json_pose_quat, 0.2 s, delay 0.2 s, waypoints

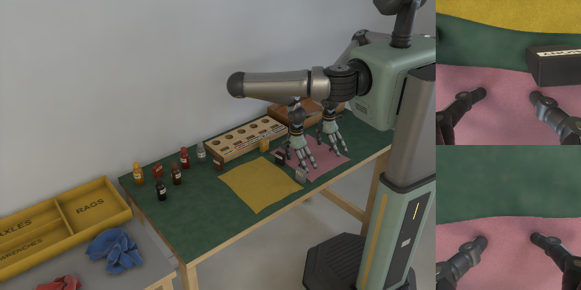R 319 32 19, -1 1 -100, -99 -14 1, 52, tips 0 -35 145, 23 102 129, 0 35 147, -23 100 132. L 295 225 18, -1 0 -100, 99 14 -1, 52, tips 0 35 145, 23 -100 131, 0 -35 147, -23 -102 129. Base. Camera -824 1104 1083, 75 -34 -57, -45 -89 -6
{"right": {"position": [0.319, 0.032, 0.019], "rotation": [0.000, -0.755, 0.656, 0.005], "gripper": 0.052, "thumb": [0.000, -0.035, 0.145], "index": [0.023, 0.102, 0.129], "middle": [0.000, 0.035, 0.147], "ring": [-0.023, 0.100, 0.132]}, "left": {"position": [0.295, 0.225, 0.018], "rotation": [0.005, -0.655, -0.756, 0.005], "gripper": 0.052, "thumb": [0.000, 0.035, 0.145], "index": [0.023, -0.100, 0.131], "middle": [0.000, -0.035, 0.147], "ring": [-0.023, -0.102, 0.129]}, "base": [0.000, 0.000, 0.000]}

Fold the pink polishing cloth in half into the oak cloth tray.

{"right": {"position": [0.319, 0.032, 0.016], "rotation": [0.000, -0.755, 0.656, 0.006], "gripper": 0.000, "thumb": [0.000, -0.002, 0.134], "index": [0.023, 0.097, 0.133], "middle": [0.000, -0.011, 0.127], "ring": [-0.023, 0.097, 0.134]}, "left": {"position": [0.296, 0.224, 0.016], "rotation": [0.001, -0.655, -0.756, 0.002], "gripper": 0.012, "thumb": [0.000, 0.013, 0.140], "index": [0.023, -0.099, 0.131], "middle": [0.000, -0.005, 0.138], "ring": [-0.023, -0.098, 0.132]}, "base": [0.000, -0.001, -0.001]}
